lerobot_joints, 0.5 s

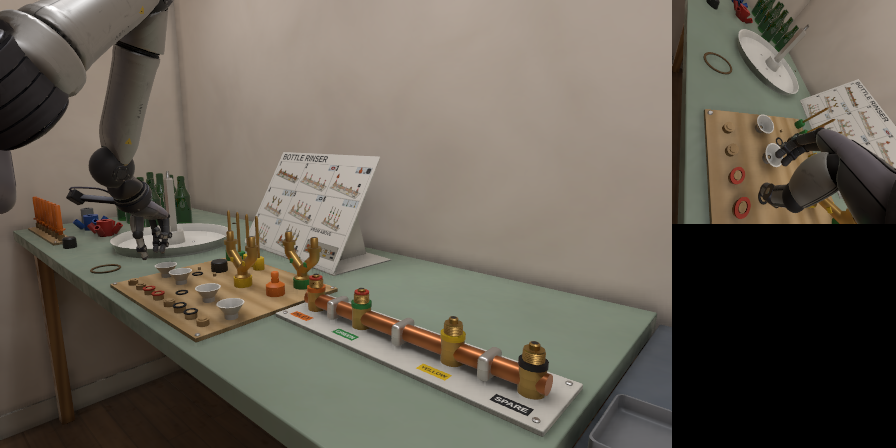R joints 132 -4 33 132 33 43 -34, 382 34 91, 3 0 -100, 95 31 2, 33, tips 13 17 104, 20 63 105, 5 62 105, -8 34 55. Torso joints 760. Base. Camera -184 -717 318, 85 49 -20, 50 -87 -1
{"j1.pos": 132.4, "j2.pos": -4.0, "j3.pos": 33.0, "j4.pos": 132.3, "j5.pos": 33.3, "j6.pos": 42.5, "j7.pos": -33.6, "grip.pos": 41, "thumb_x.pos": 12.8, "thumb_y.pos": 16.6, "thumb_z.pos": 104.1, "index_x.pos": 19.8, "index_y.pos": 62.6, "index_z.pos": 105.0, "middle_x.pos": 5.3, "middle_y.pos": 62.4, "middle_z.pos": 105.5, "ring_x.pos": -8.4, "ring_y.pos": 33.6, "ring_z.pos": 55.4, "t1.pos": 760.4, "forward.pos": 0.0, "left.pos": 0.0, "turn_left.pos": 0.0}

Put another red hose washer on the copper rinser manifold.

{"j1.pos": 122.1, "j2.pos": -6.8, "j3.pos": 31.3, "j4.pos": 127.4, "j5.pos": 25.2, "j6.pos": 46.5, "j7.pos": -31.8, "grip.pos": 41, "thumb_x.pos": 12.9, "thumb_y.pos": 16.5, "thumb_z.pos": 104.1, "index_x.pos": 19.8, "index_y.pos": 61.9, "index_z.pos": 105.2, "middle_x.pos": 5.2, "middle_y.pos": 62.2, "middle_z.pos": 105.4, "ring_x.pos": -8.4, "ring_y.pos": 33.5, "ring_z.pos": 54.6, "t1.pos": 760.5, "forward.pos": -0.3, "left.pos": -0.1, "turn_left.pos": 0.0}
